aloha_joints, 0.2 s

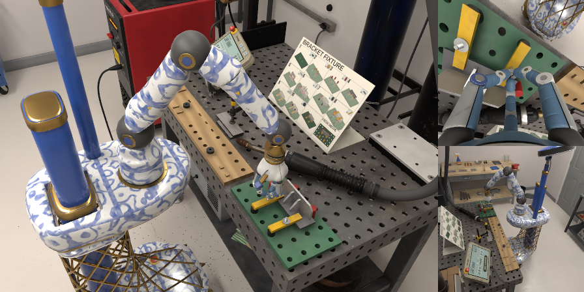R joints 44 27 7 115 -5 40 -123, 384 -254 85, -1 1 -100, 2 100 1, 9, tips 0 -10 146, 12 6 146, -12 6 146. Torso joints 570. Base. Camera -161 -922 1031, 36 66 -66, 88 -47 0
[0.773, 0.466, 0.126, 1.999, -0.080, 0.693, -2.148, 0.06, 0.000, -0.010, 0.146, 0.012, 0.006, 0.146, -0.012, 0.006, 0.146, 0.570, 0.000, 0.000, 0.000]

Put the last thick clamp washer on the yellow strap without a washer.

[0.772, 0.468, 0.126, 2.000, -0.081, 0.690, -2.147, 0.00, 0.000, -0.003, 0.142, 0.001, 0.001, 0.140, -0.002, 0.001, 0.140, 0.570, 0.000, 0.000, 0.000]
